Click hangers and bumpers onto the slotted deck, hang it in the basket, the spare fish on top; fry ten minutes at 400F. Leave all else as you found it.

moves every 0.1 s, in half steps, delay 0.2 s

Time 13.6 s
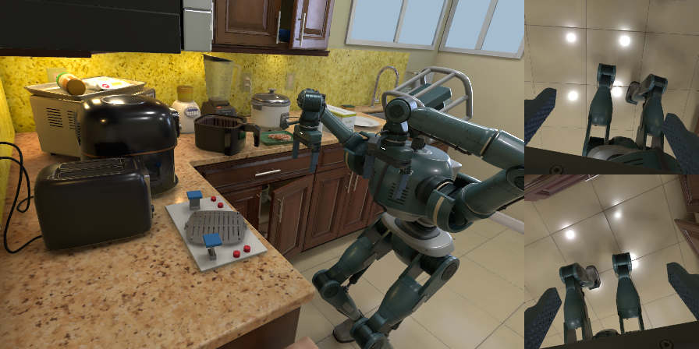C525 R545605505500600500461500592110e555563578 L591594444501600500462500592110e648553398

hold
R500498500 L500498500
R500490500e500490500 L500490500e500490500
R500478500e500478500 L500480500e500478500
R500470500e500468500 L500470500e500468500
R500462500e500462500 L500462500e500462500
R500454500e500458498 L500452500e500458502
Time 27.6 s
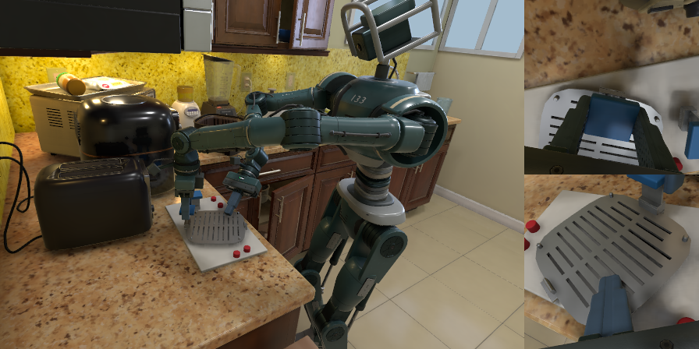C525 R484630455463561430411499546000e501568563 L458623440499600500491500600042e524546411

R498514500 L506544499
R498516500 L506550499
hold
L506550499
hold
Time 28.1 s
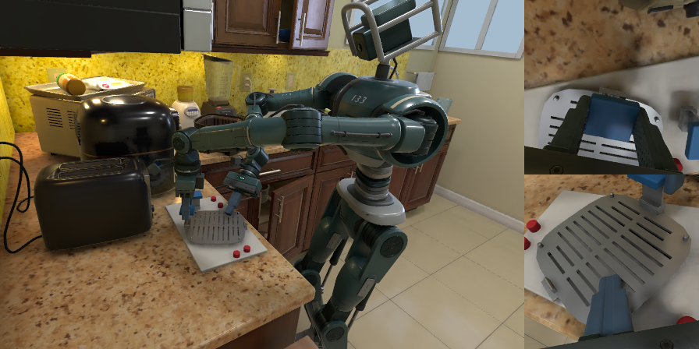C525 R484630455463561430411499546000e501568563 L458623440499600500491500600042e524547411

hold
L504536499
L502522500
L500512500
L498502500
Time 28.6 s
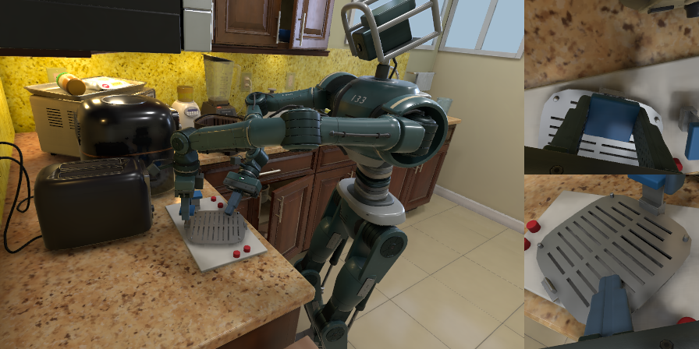C525 R484630455463561430411499546000e501568563 L458623440499600500491500600042e524547411

L498498500
L498496500
hold
L500494498
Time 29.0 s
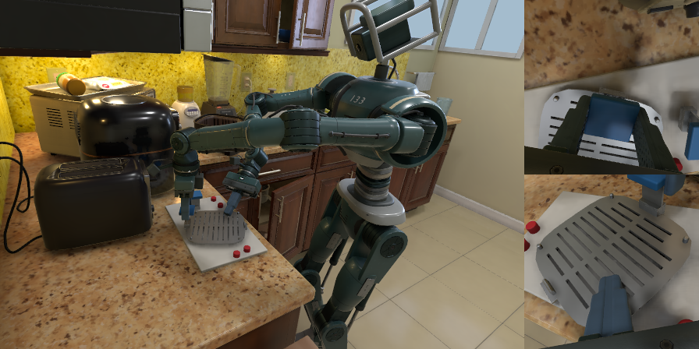C525 R483630455463561430411500546000e501568563 L458623440499600500491500600042e524546411

hold
hold
hold
L500500500502500498520
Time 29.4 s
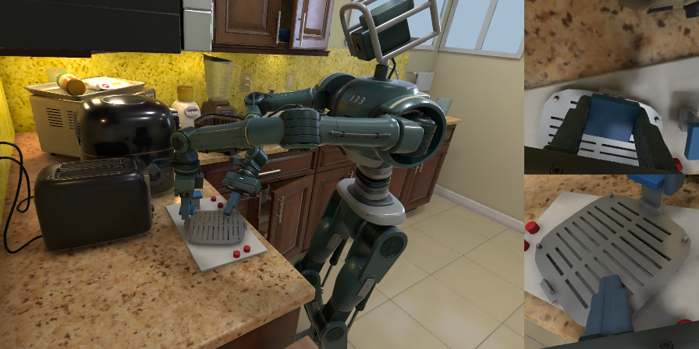C525 R483630455463561430411500546000e501568563 L458623440499600499491501600042e524546411

L500502500
L500504500
hold
hold
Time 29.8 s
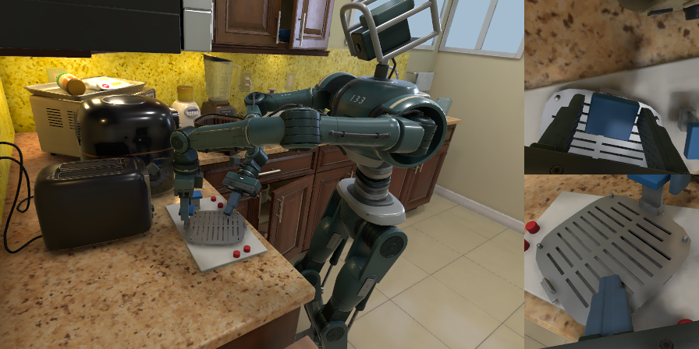C525 R483630455463561430411500546000e501568563 L458622439499600500491500600062e524546411

hold
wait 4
L498504500
hold
hold
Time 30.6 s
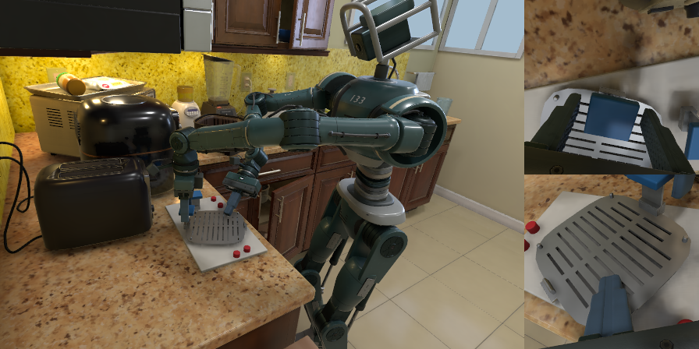C525 R483630455463561430411500546000e501568563 L458623440500600500491500600062e524547412

L500502498
hold
L498496498
L498468500500496500500
L499440504500492500500
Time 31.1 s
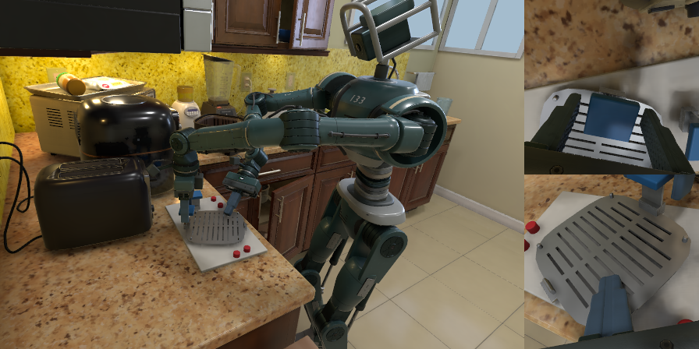C525 R483630455463561430411500546000e501568563 L458623439500600500491500600062e524546411

L500432524500488500500
L501440551500484500500e495460529
L502464577500484498500
L502488589500484498500
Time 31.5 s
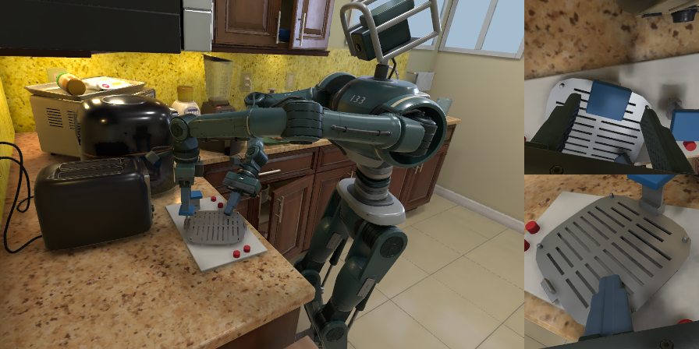C525 R483630455463561430411499546000e501568563 L458611443500600500484500599062e524539413

L501508591500484500500
L501520583500486500500
L500536553502486500500
L498544521502488500500
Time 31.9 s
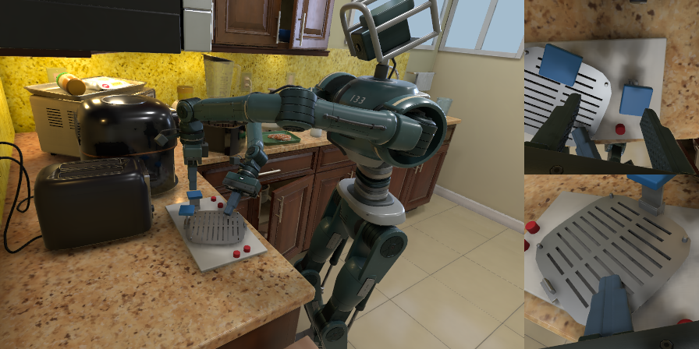C525 R483630455463561430411500546000e501568563 L458609462500600499472501596062e521539426

L498532502
hold
hold
hold
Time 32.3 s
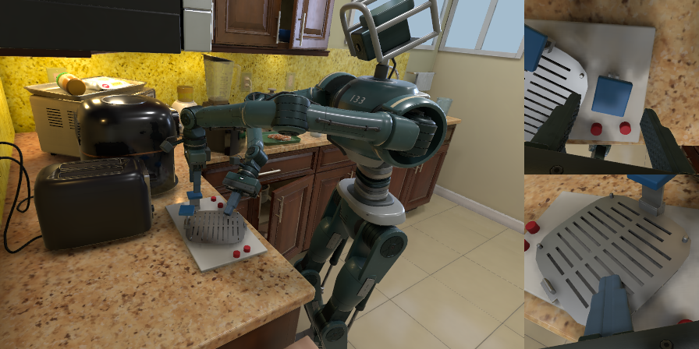C525 R483630455463561430411500546000e501568563 L458615467500600500466500594062e521543429

hold
hold
L497524496
L495546497
L496552499
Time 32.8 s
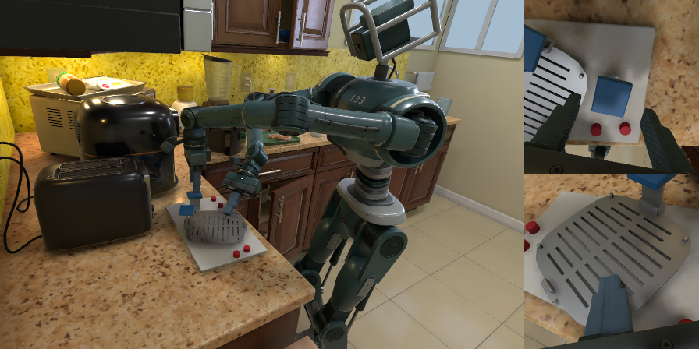C525 R483630455463561430411500546000e501568563 L458617467500600500466500594062e520544429

L496542499
L498524498
hold
hold
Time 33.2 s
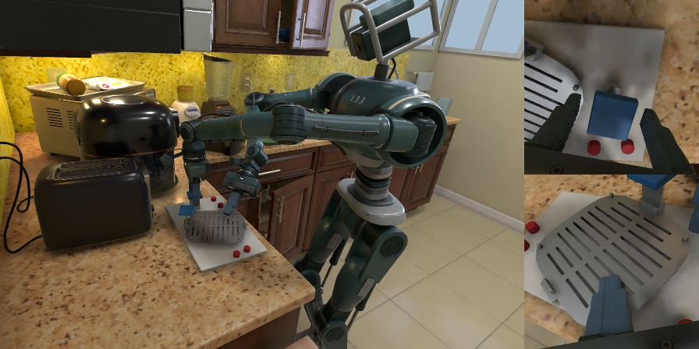C525 R483630455463561430411500546000e501568563 L458625466500600500466500594062e520549430

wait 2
L500502500500500500460
L500502500500500500460
L498502500500500500460
L498500500500500500460
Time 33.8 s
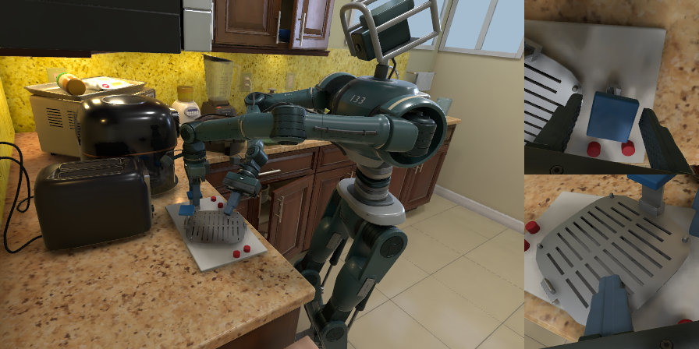C525 R483630455463561430411500546000e501568563 L458626466500600500466500594051e520549430

L498500500500500500460
L498500498500500500490
L500502498500500500490
L500502500500500500490
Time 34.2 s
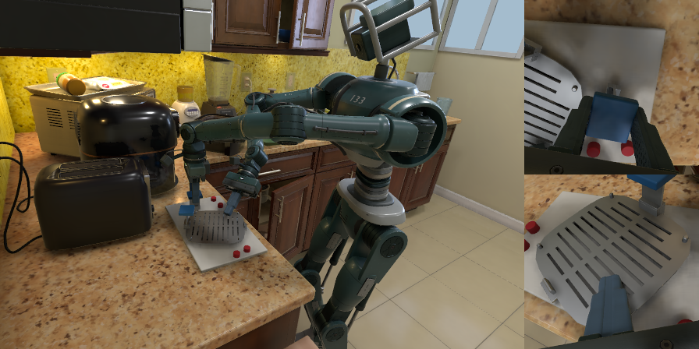C525 R483630455463561430411500546000e501568563 L458625466500600500466500594038e520549430

hold
hold
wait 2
L498472500500490500500
L500446500500480500500
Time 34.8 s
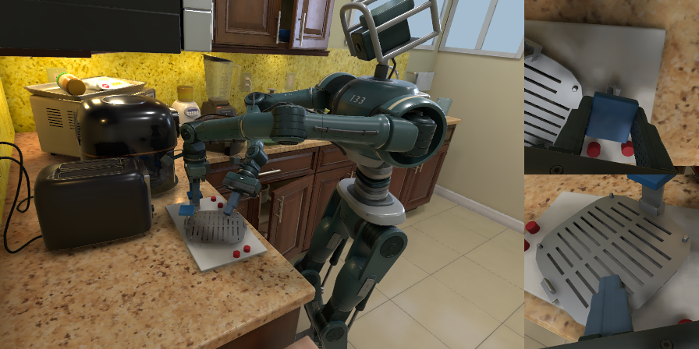C525 R483630455463561430411500546000e501568563 L458625466500600500466500594038e520549430

L503436495500472500500
L509446492500466498500
L518458487500464500500e507456474
L533472482502464500500e514452457
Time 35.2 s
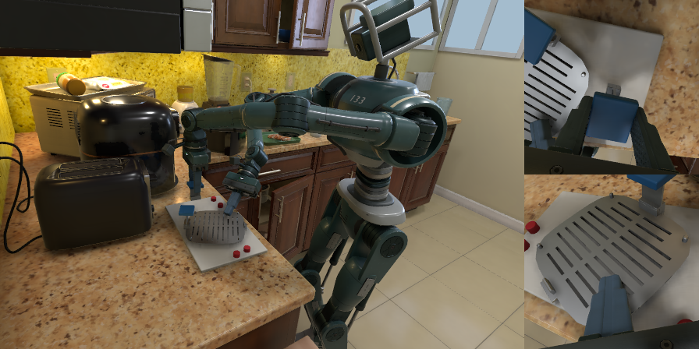C525 R483630455463561430411500546000e501568563 L459613466500600500448500586038e521541427

L548484471502464500500
L559492465500464500500
L560498463500462498500
L559500465502462498500
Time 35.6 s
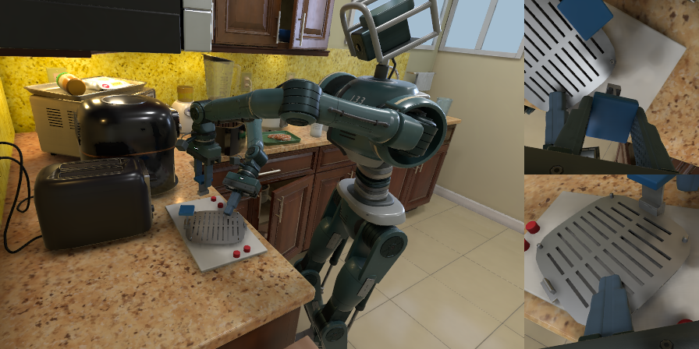C525 R483630455463561430411500546000e501568563 L469609460499600500427500568038e525531416

L559502465500464498500
L559502465500464500500
L558502463500464500500
L560502463500464500500e535470459
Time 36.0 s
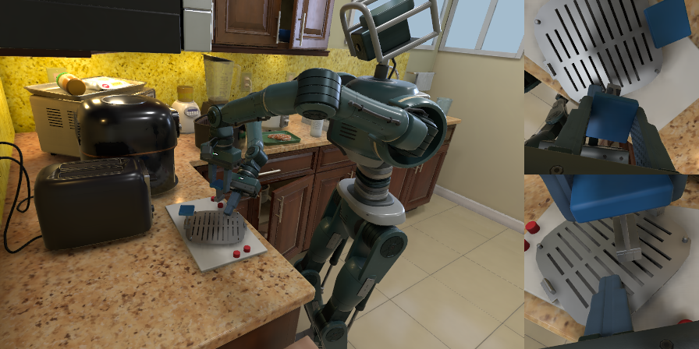C525 R483630455463561430411500546000e501568563 L482609453499600500411500546038e532525404

L558508463500462498500e533480459
L553514468500462498500e528502454
L540522476502464500500e520512464
L525530483502464500500e508520476
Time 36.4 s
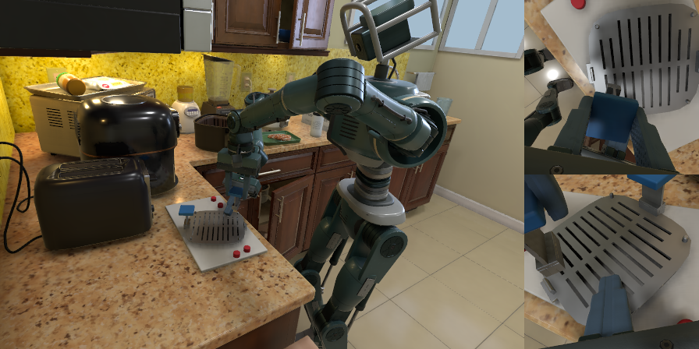C525 R483630455463561430411500546000e501568563 L495610445500600500402500519038e539521394

L511540492500466498500e496532487
L502548498500470498500
L498532498500482500500
hold
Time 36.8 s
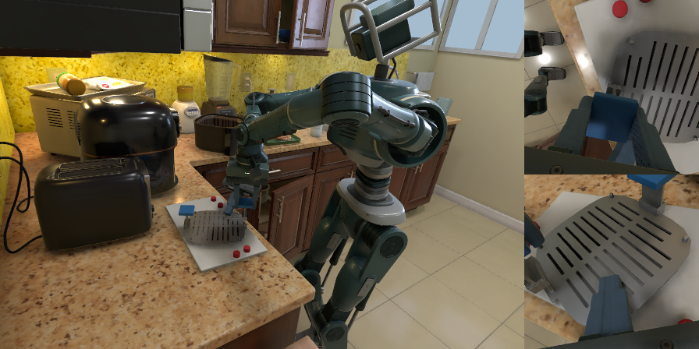C525 R483630455463561430411500546000e501568563 L499618443501600500400501494038e539527391

hold
hold
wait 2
L498502498
L500502498
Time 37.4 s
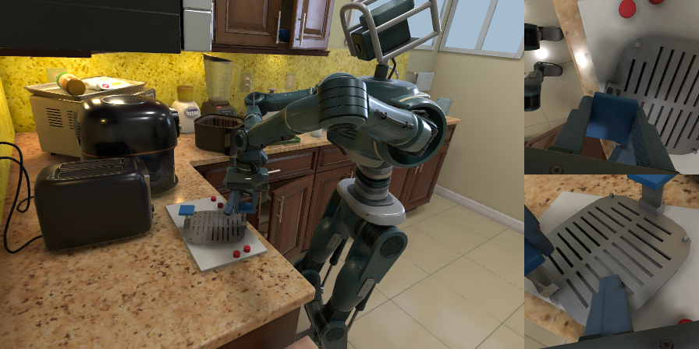C525 R483630455463561430411500546000e501568563 L499620443500600500400500492038e539527391

L500504500
L500504500
L500506500
L500506498
L498508498
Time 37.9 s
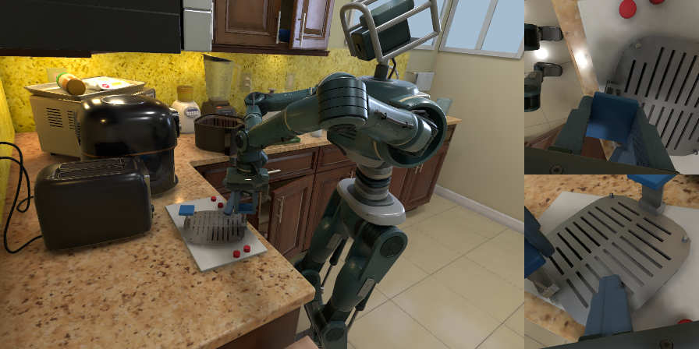C525 R483630455463561430411500546000e501568563 L499620443500600500400500492038e538528391

L498508500e499514494
L498506500e499514494
hold
hold
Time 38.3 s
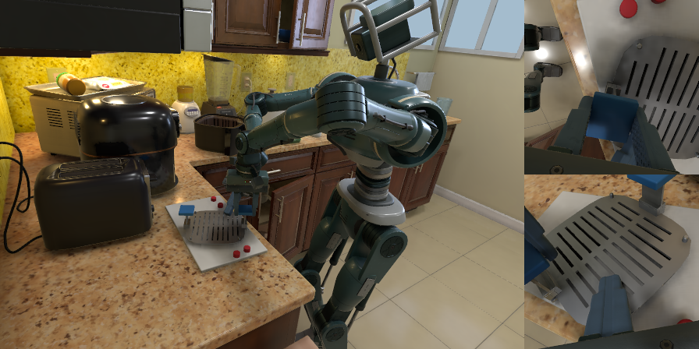C525 R483630455463561430411500546000e501568563 L499622443500600500400500492038e538530390

hold
hold
hold
L498498500
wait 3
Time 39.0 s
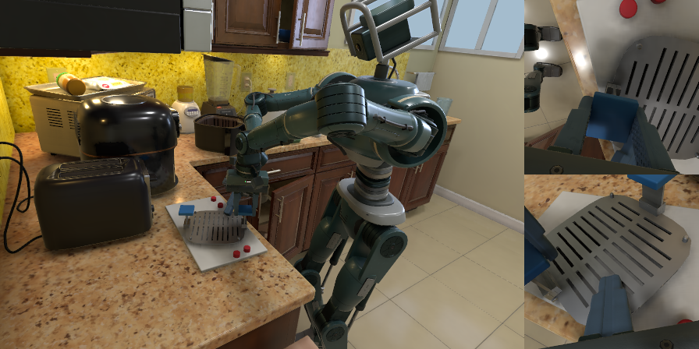C525 R483630455463561430411500546000e501568563 L499622443500600500400500492038e538530390

L500508498
L500516498
L502518500
L502522500
L504530499
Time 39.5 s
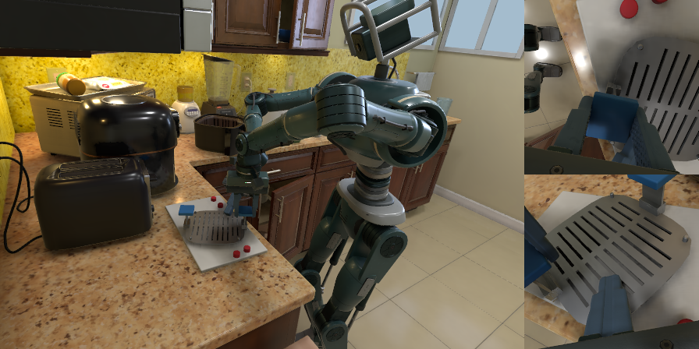C525 R483630455463561430411499546000e501568563 L499622443500600500400500492038e538530390

L506536499e497524494
R498518502 L508542499e496538491
L508546497e495540493
L508546497
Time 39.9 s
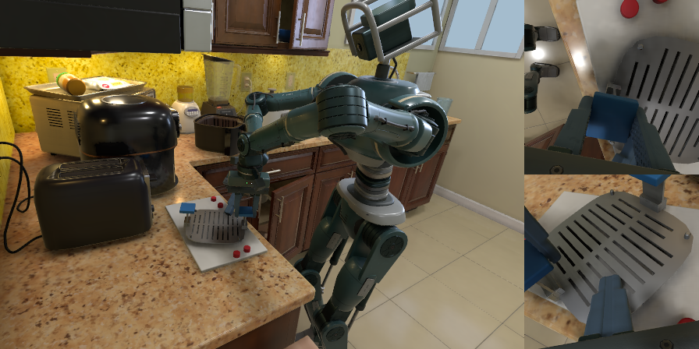C525 R484629455463561430411499546000e501568563 L500623443498600499400498492039e538532389

hold
hold
L504532497
L500518498
L498508498
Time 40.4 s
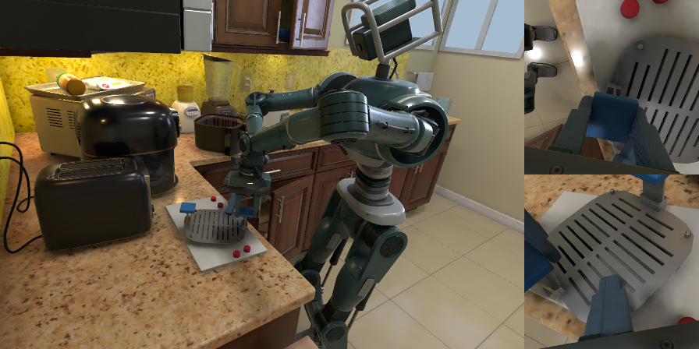C525 R484629455463561429411499546000e501568563 L500623443497600499400497492038e538533389

L496500499
L496496499
L498494498
hold
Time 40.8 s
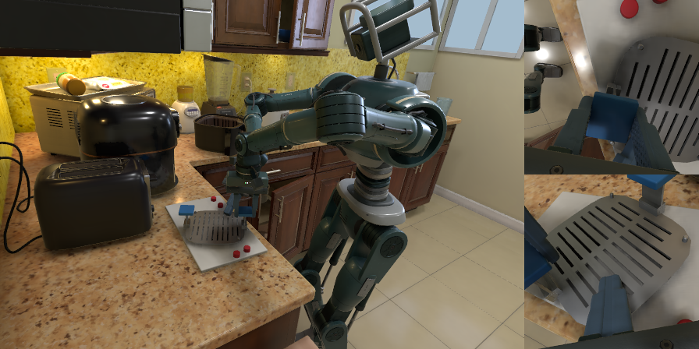C525 R483630455463561430411500546000e501568563 L499623443501600500400501492038e538533389

hold
L498496500500500502523
L498500500
hold
L500502500
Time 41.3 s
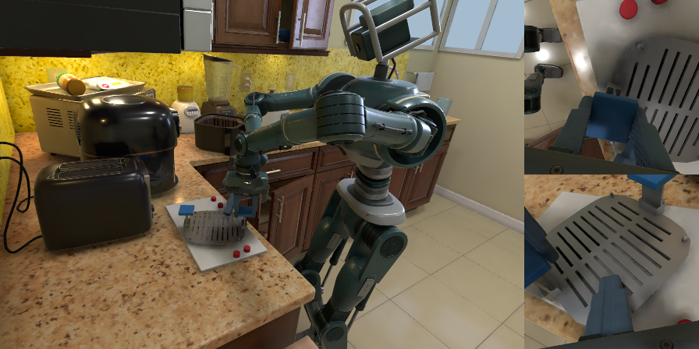C525 R483630455463561430411500546000e501568563 L499622443501600500400500492045e538533389

L498490500
L498476500
L500468498
L500468498
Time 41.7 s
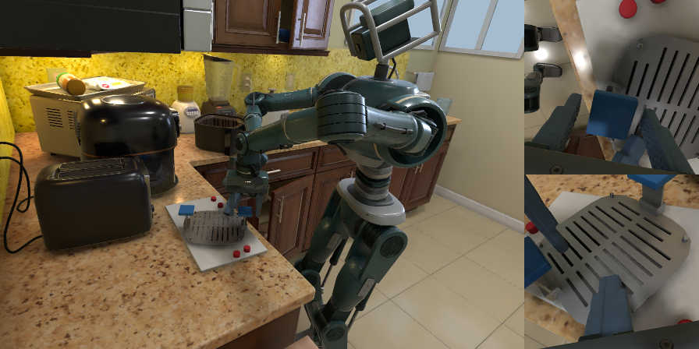C525 R483630455463561430411500546000e501568563 L499620443500600500400500492061e539532389

L500482500
L498494500
hold
hold
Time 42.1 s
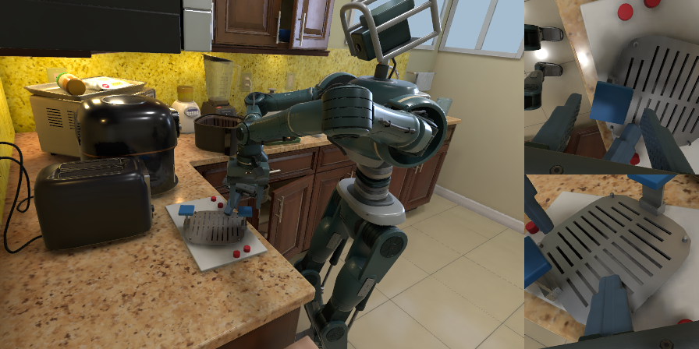C525 R483630455463561430411500546000e501568563 L499615443500600500400500492061e540530388

R506486513 L502502469500506500469
R513456526 L505504438500514500500
R519428539 L510504419500516500500
R528424554 L513508414500518500500e550506452
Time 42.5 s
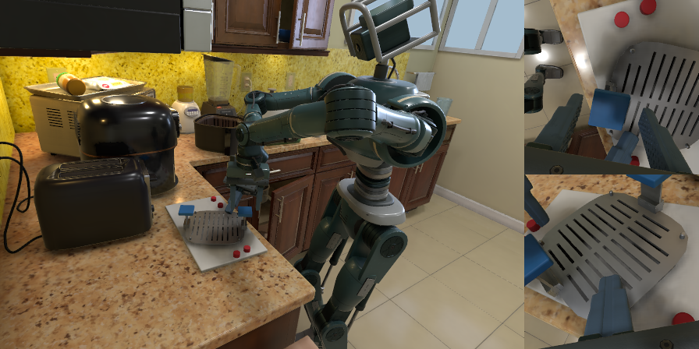C525 R484625457464562430411500546000e501564566 L499615436500600500400500497050e544530383

R531432570506500497500 L510522421500520500500
R531444580511500494500 L507536436500522500500
R528460588519500490500 L503546463498518498500e511536482
R530472596524500487500 L502546487498512500500e499538492
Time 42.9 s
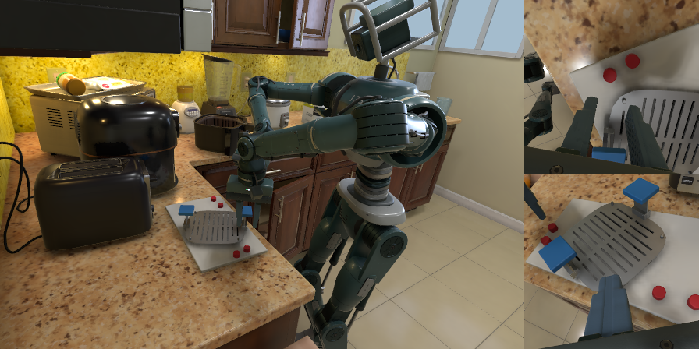C525 R491610472465565433411500546000e504550579 L501620420500600501401500512030e553534374

R529478602528500485500 L500530500500506500500e497524496
R527482605528500485500 L500510500500502500500
R527484601528500487500
R525486593526500487500
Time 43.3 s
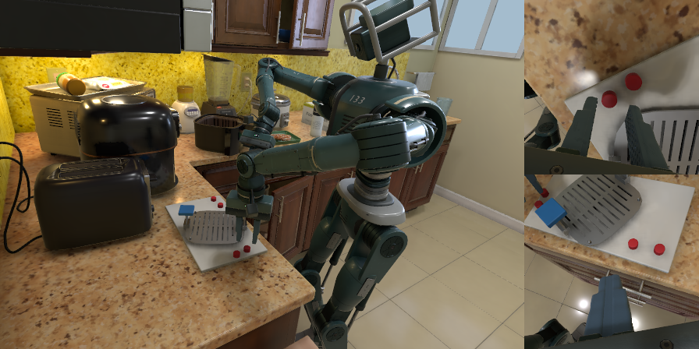C525 R497605493472580446411500546000e514534592 L502626418500600500402500518030e553539373

R520486578522500488500
R515490560517500491500e535508536
R510496533511500494500e516514521
R504500511e503508506
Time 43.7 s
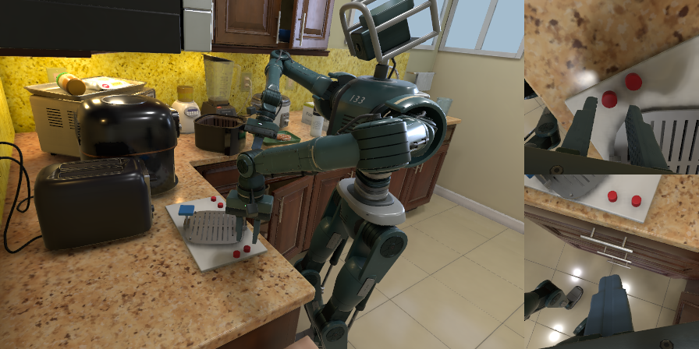C525 R501602510479589460411500546000e524530603 L502626418500600500402500518030e553539373

Re500498500
hold
hold
hold
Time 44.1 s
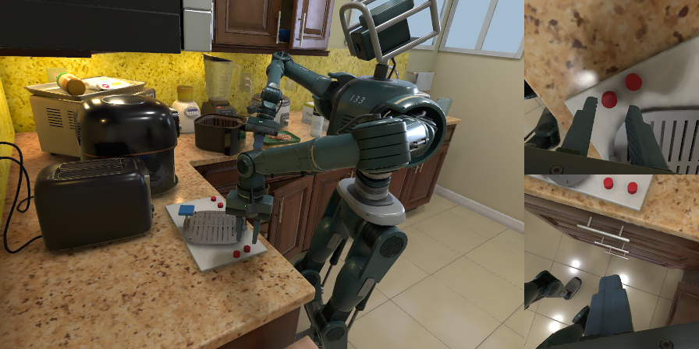C525 R502602511480590461411500546000e524531603 L502626418500600500402500518030e553539373

hold
L500518502
L502536502
L502540500
L500532500
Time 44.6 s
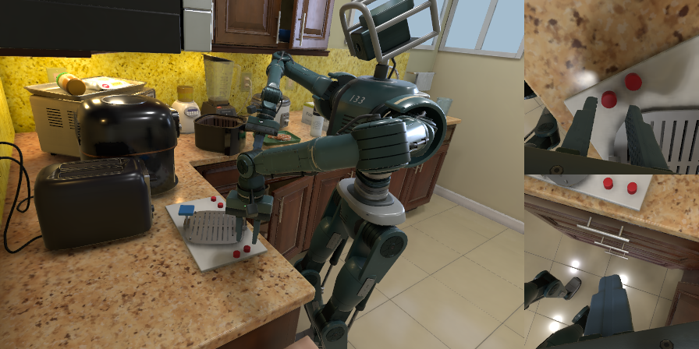C525 R502602511480590462411500546000e524531603 L502628419500600500402500518030e552541374

L500518500
hold
hold
hold
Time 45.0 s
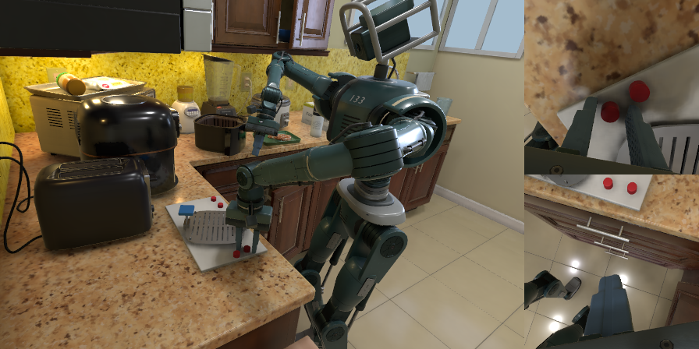C525 R502602511480590462411500546000e524531603 L502634418500600500402500518030e551543374

hold
hold
L502500500
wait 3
L500498502500500500469
hold
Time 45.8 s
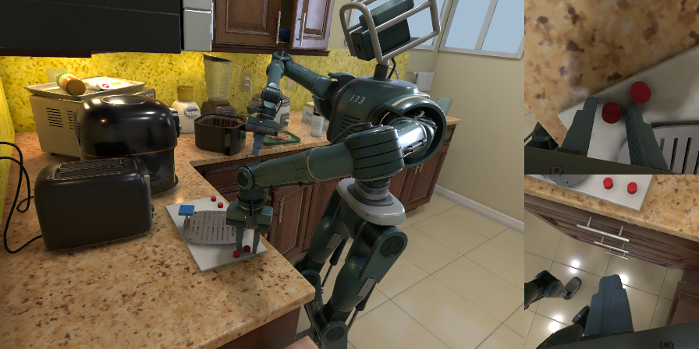C525 R502602511480590462411500546000e524531603 L502634418500600500402500518030e551543374

L500500500
hold
hold
hold
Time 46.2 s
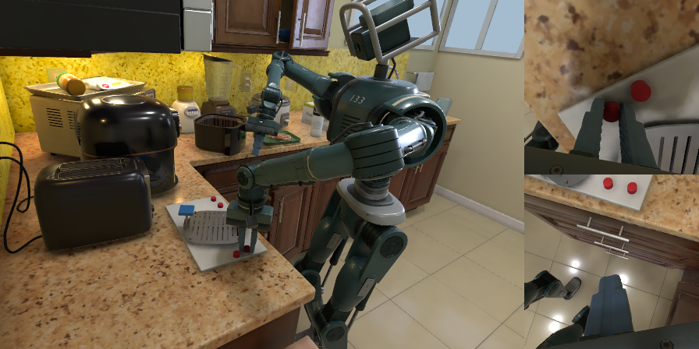C525 R502602511480590462411500546000e524531603 L502634418500600500402500517017e551543374

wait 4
L500502500
hold
hold
L500476500500502500500
L497452505
L482456524500504500500
L469476540500506500500
L470502536500508500500
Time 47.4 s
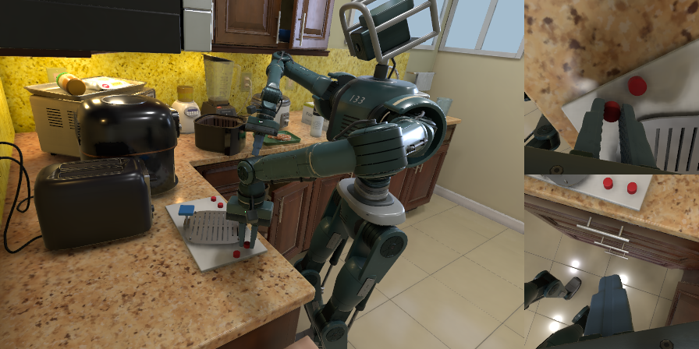C525 R502602511480590462411500546000e524531603 L502627419500600500402500519017e551540374

L480518524500506500500
L492516512
R500500500
hold
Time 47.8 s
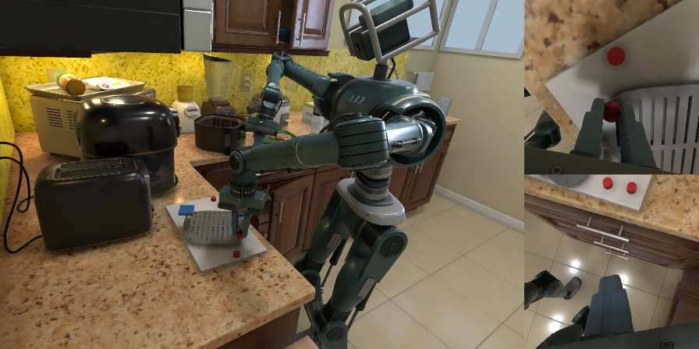C525 R502602511480590462411500546000e524531603 L496628426500600500403500523017e545541379

hold
L500504498
L498508498e498496502
L500510500
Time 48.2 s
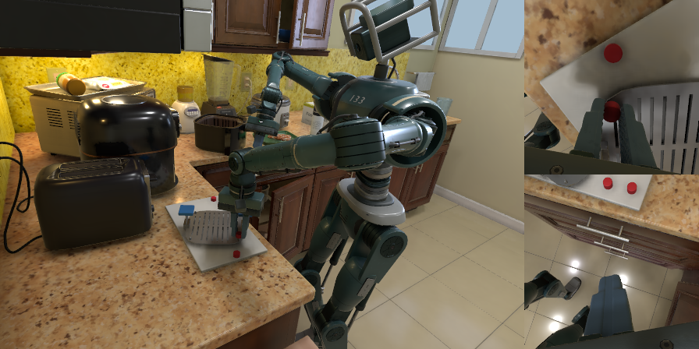C525 R502602511480590462411500546000e524531603 L496628426500600500403500523017e545541379

L500510502
L502514500
L502516500
L502518500
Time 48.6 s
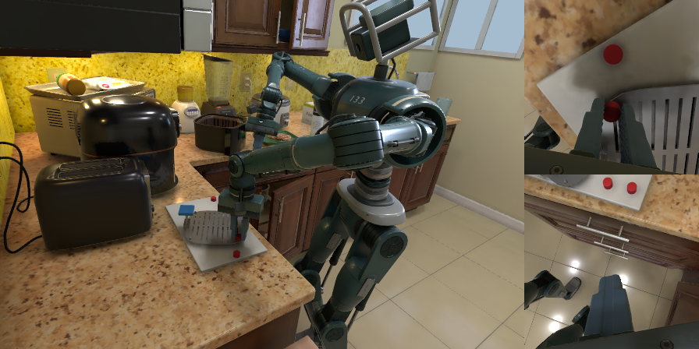C525 R502602511480590462411500546000e524531603 L496631426500600500403500523017e545542380

L504524499
L508530499
L510536500
L512544500
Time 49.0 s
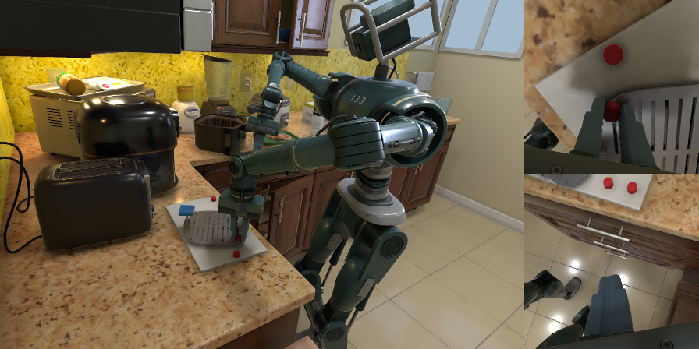C525 R502602511480590461411500546000e524531603 L496631426499600500403499523017e545542380

L512548500
hold
hold
L508534499
